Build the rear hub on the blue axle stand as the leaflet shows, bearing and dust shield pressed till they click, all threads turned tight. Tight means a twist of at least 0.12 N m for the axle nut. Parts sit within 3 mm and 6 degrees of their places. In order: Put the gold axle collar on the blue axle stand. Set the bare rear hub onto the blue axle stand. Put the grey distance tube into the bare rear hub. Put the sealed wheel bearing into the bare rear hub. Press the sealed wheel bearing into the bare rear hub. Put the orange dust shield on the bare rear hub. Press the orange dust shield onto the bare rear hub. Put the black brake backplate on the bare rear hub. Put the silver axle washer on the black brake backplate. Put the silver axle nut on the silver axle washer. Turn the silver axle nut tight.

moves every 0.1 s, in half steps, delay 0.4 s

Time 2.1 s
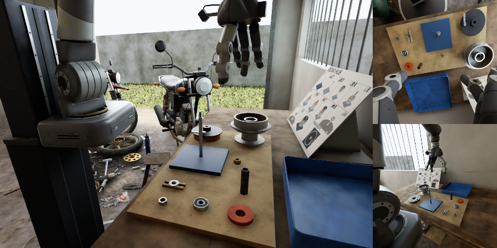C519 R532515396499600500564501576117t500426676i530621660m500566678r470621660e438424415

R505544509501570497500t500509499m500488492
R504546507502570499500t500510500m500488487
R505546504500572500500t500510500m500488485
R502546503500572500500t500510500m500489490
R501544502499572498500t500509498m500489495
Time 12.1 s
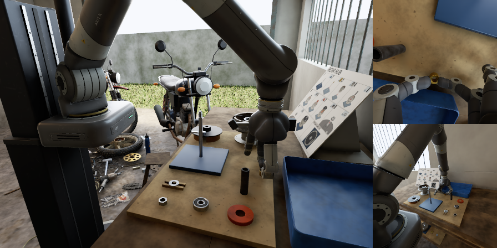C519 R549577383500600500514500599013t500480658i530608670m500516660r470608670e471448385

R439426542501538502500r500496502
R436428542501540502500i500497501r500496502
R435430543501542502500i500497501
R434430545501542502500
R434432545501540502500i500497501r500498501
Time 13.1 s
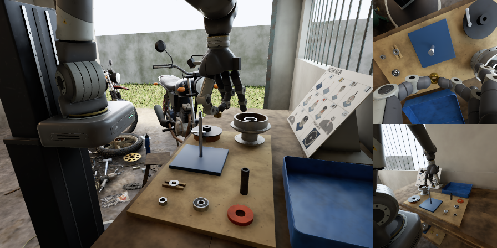C519 R517539405501600499571500570013t500480658i530595676m500516660r470596676e430423418

R495512503
R498504501
hold
hold
hold
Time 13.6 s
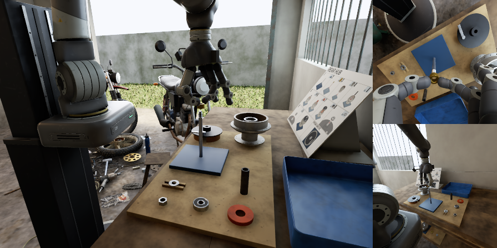C519 R509538411500600500577500564013t500480658i530595676m500516660r470596676e422422424

R499504498
R501508497
R501510497
R500514500
R500518500500504500500
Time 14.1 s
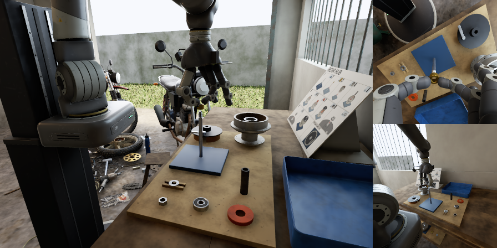C519 R509538411500600500577500564013t500480658i530595676m500516660r470596676e423422424

R500524500499508498500
R500532500493522495500
R500538500486538492500
R500538500482540489500
R500534500480536489500
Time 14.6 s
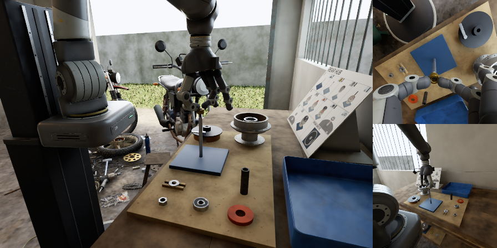C519 R509543410500600500579500562013t500480658i530595676m500516660r470596676e425422422

R500532500478536490500
R500532500477534492500
R500532500478534494500
R500532500476538495500
R500536500476540498500
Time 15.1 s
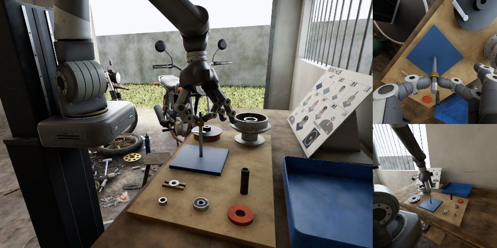C519 R509553410506598481595500530013t500480658i530595676m500516660r470596676e429422421

R501540502477542500500
R500544500481546499500
R502552499488536500500
R499560498496520500500
R499552498500508500500
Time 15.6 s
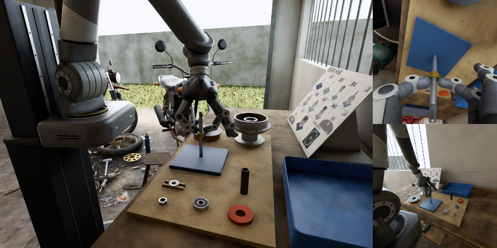C519 R509563410497591459600501494013t500480658i530595676m500516660r470596676e448427415

R500536500500502500500
R500520500
hold
hold
hold
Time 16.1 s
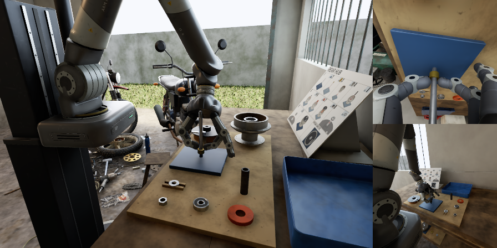C519 R508577409488589456597500475013t500480658i530595676m500516660r470596676e465435413

Rt500503498m500494497
Rt500501500m500499500
Rt500499500m500501500
Rt500497500m500503500
R500500500500502500500t500496500m500504500
Rt500494500i500504498m500507500r500504498
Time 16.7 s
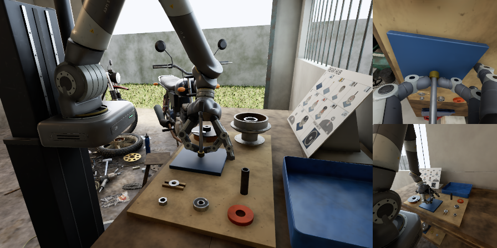C519 R508577409489589456597500475013t500480658i530595676m500516660r470596676e466435413

Ri500515492m500507500r500516491
Ri500520489m500505500r500520487
Ri500519488r500520487
Ri500515489r500514489
R499494503i500510492r500509493
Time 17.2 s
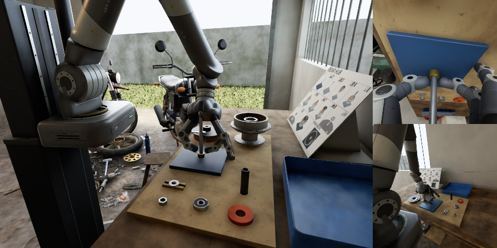C519 R509577409489589456597500474025t500474658i530600674m500522660r470601674e466436413

R502476511r500504496
R505456516i500503497
R504442514r500504496
R502430511r500505496
R500414504i500501499
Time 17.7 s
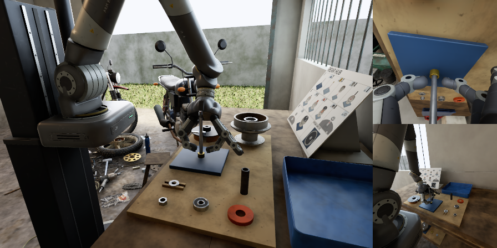C519 R509575410488589456597500474029t500473658i530623659m500525660r470621660e464435413

R500402500501500502500r500503497
R503398501503500501500
R511408507506500499500
R531438517511500498500
R552470530515502498500
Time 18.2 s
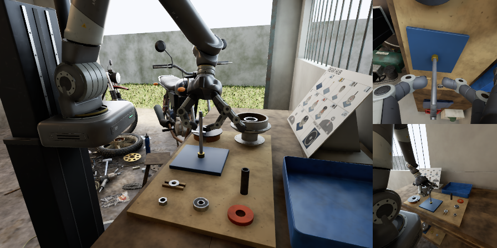C519 R509554413489589456597500475029t500473658i530624657m500525660r470625657e447427418

R573498541519502496500
R582510549522500494500
R586514552526500494500e564522470
R588514553530500492500e563526468
R588514553529500490500e560528472
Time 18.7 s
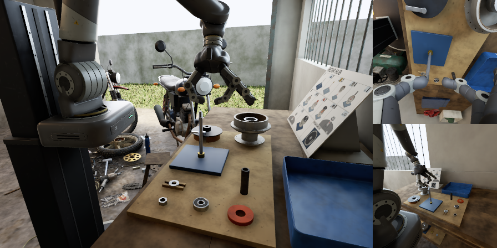C519 R520540419491594467597500474029t500473658i530624657m500525660r470625657e444426418

R587514554525500492500
R584514553522500494500
R577518545518500494500
R554522533510500494500
R530522520
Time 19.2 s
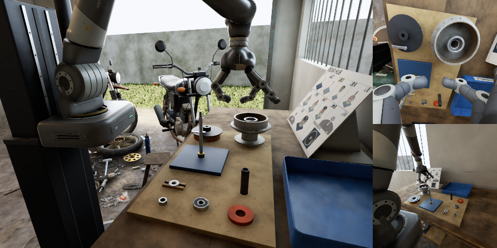C519 R544543435497600491597501475029t500473658i530624657m500525660r470625657e462433411

R514512508
hold
R500500500502500499500
hold
hold
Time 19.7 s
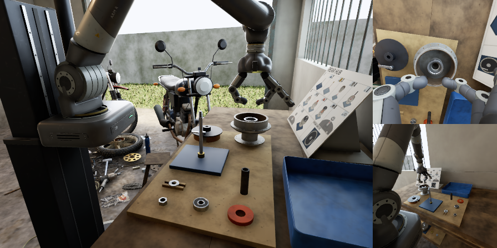C519 R557548443500600499597500475029t500473658i530624657m500525660r470625657e473440410

Rt500499501m500501501r500499501
Rt500490510i500494505m500509508r500494505
Rt500469520i500483513m500533519r500482513
Rt500452519i500472518m500550518r500472518
Rt500449509i500472516m500553508r500473516
hold
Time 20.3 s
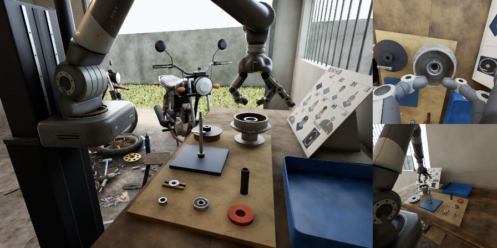C519 R557548443500600500597500475030t500472659i530624657m500525661r470624657e472440410

Rt500478496m500517497r500491504
hold
hold
R498518501t500504499i500493500m500495499r500494500
R498536501t500511500i500487500m500489500r500488500
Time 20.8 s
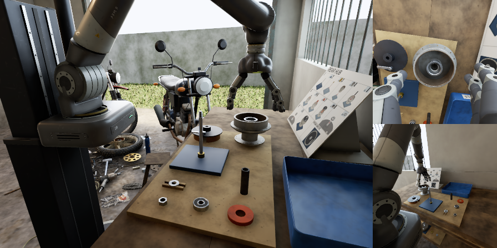C519 R557548443500600500597500475149t500415678i530592677m500587679r470593677e472440410

R501544502t500511500i500488500m500489500r500488500
R501542502t500504501i500499500m500499500r500499500
R500538500t500517503i500493502m500492502r500493502
R499532498t500500499i500498500m500497500r500498500
R499518498t500500498r500497499
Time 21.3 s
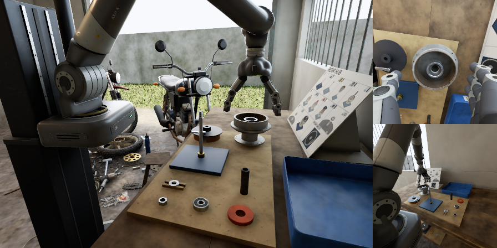C519 R557553443500600500597500475142t500416677i530581678m500582678r470581679e475442409

Rt500499499i500500499r500500499
Rt500520502i500490501m500491501r500491501
Rt500504501i500497500m500498500r500497500
Rt500499498i500498499m500499499
Rt500492498i500498499m500503499r500498499
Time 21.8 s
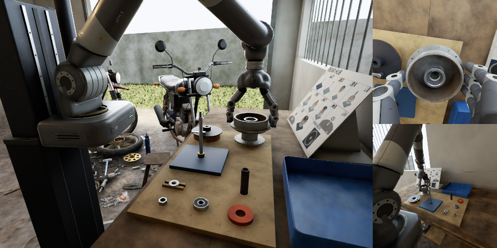C519 R557561443500600500597500475131t500422677i530576679m500576679r470576679e478444409

hold
Ri500495500r500496500
Ri500495500r500496500
Ri500495500r500496500
Ri500495500r500496500
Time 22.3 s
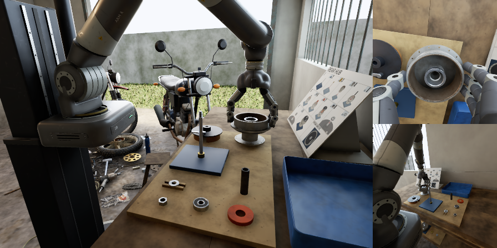C519 R557561443500600500597500475127t500424676i530570678m500574678r470570678e477444409

Ri500495500r500496500
Ri500499500r500496500
Ri500501500r500496500
Rt500511501i500495501m500497501
Rt500530502i500485501m500487502r500487501
Rt500547498i500476500m500477502r500478500
Rt500548495i500473499m500476501r500474499
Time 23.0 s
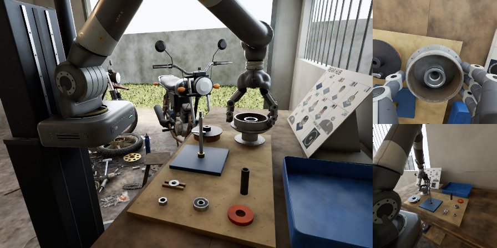C519 R557561443500600500597500475130t500422676i530564678m500575678r470563678e477444409

Rt500548494i500470498m500476500r500472498
Rt500548494
hold
hold
hold
R500486500
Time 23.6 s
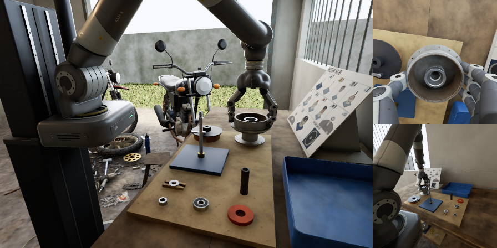C519 R557561443500600500597500475115t500431676i530563678m500569679r470562678e477444409

R500470500
R495448496
R485432490
R473416481e450466494
R462414474
R450418466
R445426465
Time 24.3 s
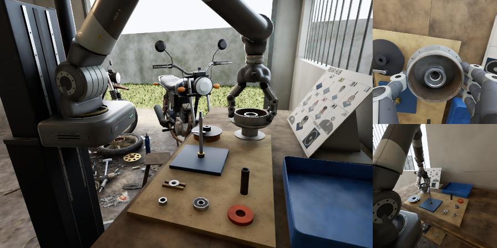C519 R556552442500600500597500475115t500431676i530563678m500569679r470562678e472440409

R443430461
R438434457
R435436457
R434440458
R433444456
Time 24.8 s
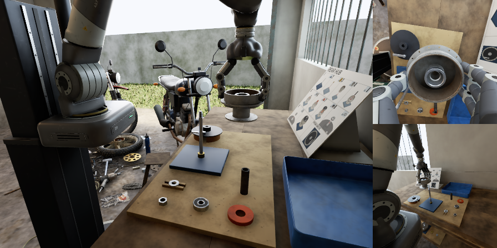C519 R542532433501600500597499475115t500431676i530563678m500569679r470562678e452429410

R432446451
R430450451
R431458452
R435476457
R446494462
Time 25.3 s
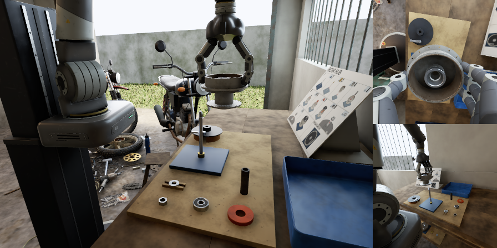C519 R524517421501600500597499475115t500431676i530563678m500569679r470562678e428422421

R466512473
R484522488
R495516496
R499504498
hold
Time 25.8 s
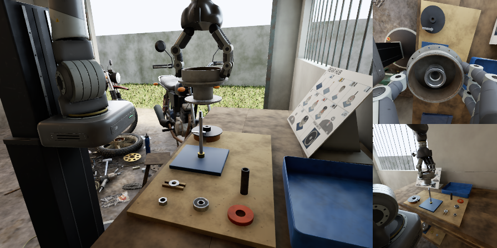C519 R509514411501600500597500475115t500431676i530563678m500569679r470562678e415422431

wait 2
R500496500
R500500500
R498504501
R498504501
R498504501
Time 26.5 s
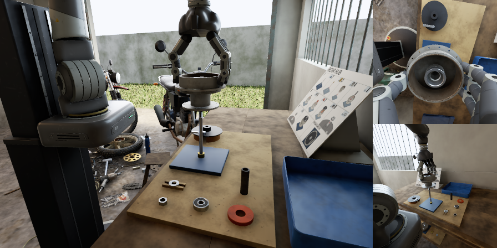C519 R508517410500600500597500475115t500431676i530563678m500569679r470562678e415422431

R500504500
hold
hold
hold
R500514500
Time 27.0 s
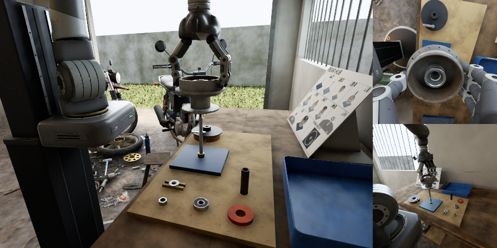C519 R508520410500600500597500475115t500431676i530563678m500569679r470562678e416422430

R500538500
R500558500
R500568500
R498574501
R498576501
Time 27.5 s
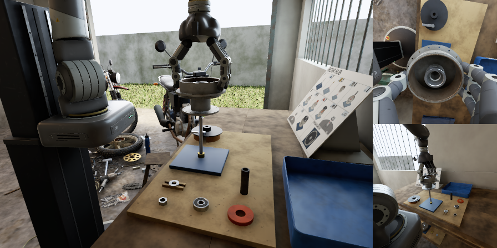C519 R508523410500600500597500474115t500431676i530563678m500569679r470562678e417422429

R498574501
R498564501
R498548501
R498530501
R498510501
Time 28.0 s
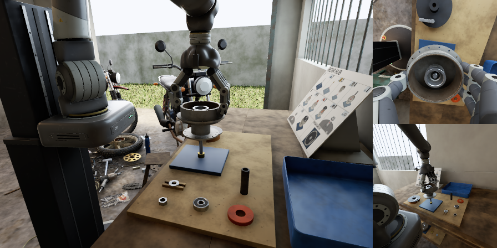C519 R508544410500600500597500474115t500431676i530562678m500569679r470562678e427422421

hold
R500494500
hold
R500500500t500542498i500478499r500480500
Rt500532500i500486501m500482502r500488501
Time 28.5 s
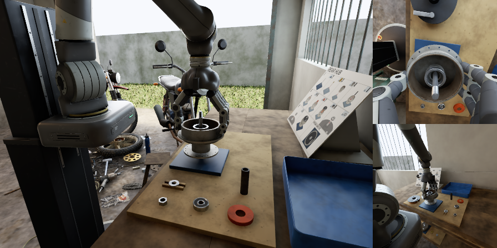C519 R508555410500600500597500475115t500431676i530563678m500569679r470562678e432423417

Rt500510504i500515502m500497503r500516501
Rt500486502i500539495m500510502r500543492
Rt500478500i500550485m500514500r500553483
Ri500538483
Ri500517490m500511498r500521486
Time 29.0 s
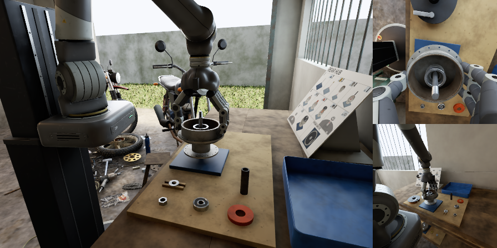C519 R508555410500600500597500475116t500431676i530564678m500570679r470563679e432423417

Ri500514489m500507498r500511491
Rt500496499r500507494
R500496500t500501499m500497500
R499480498t500510499m500489500
R501460497m500489500
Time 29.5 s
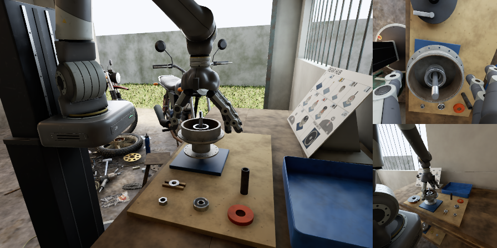C519 R508555410500600500597500475152t500411677i530615665m500588679r470619661e432423417

R503442494500496500500t500509499m500490499
R510436485500488500500t500508499m500490499
R520454463500474500500t500507500m500489500
R533478441501460502500t500507500m500488500
R542504429501448502500t500507500m500488500
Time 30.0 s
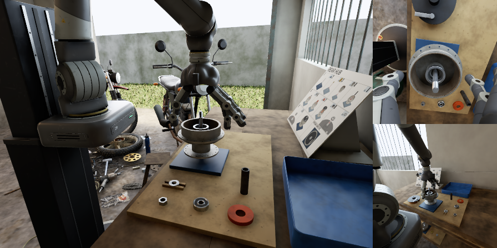C519 R508548410500600500597500475137t500418677i530624657m500579679r470624657e427422421

R543520426500440500500t500507500m500489500
R539528428498436501500t500508499m500488500e548516435
R539532431497436499500t500508499m500488500
R540536430499436498500t500509499m500488497
R539538431499436498500t500509500m500488491
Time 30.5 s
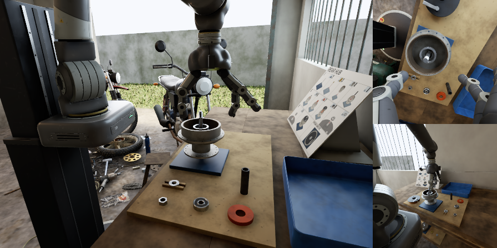C519 R516541396500600501599500511109t500429676i530624657m500561678r470624657e434424413

R539540431499442498500t500510500m500487485
R538540434499452498500t500510500m500488485
R529534451499470498500t500510500m500489491
R519526468499488498500t500511493m500490496
R508514486497496499500t500512488m500494499
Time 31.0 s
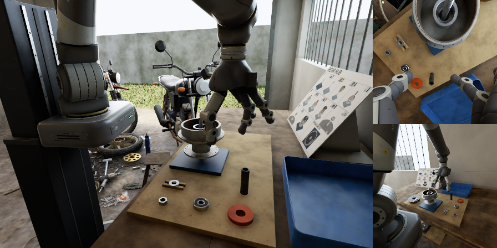C519 R527551377499600500574500567078t500440676i530624657m500542672r470624657e447431394

Rt500512485m500495500
R498500501t500512487
Rt500509492
Rt500507497
Rt500506500
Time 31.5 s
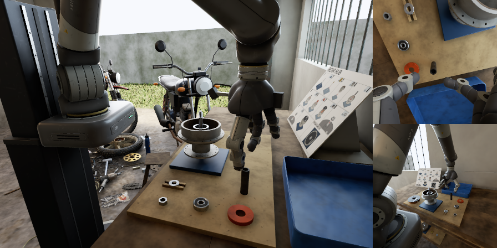C519 R533558367500600500559500580046t500458668i530624657m500527660r470624657e452436386

Rt500501502
R500502500t500504501
R500518500
R499538498
R499546498
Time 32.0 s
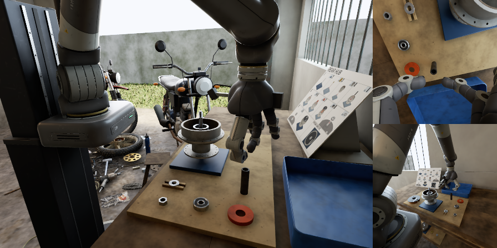C519 R533558367500600500560500580031t500470657i530624657m500524660r470624657e452436387

R499542498
R499526498
R500510500
hold
hold
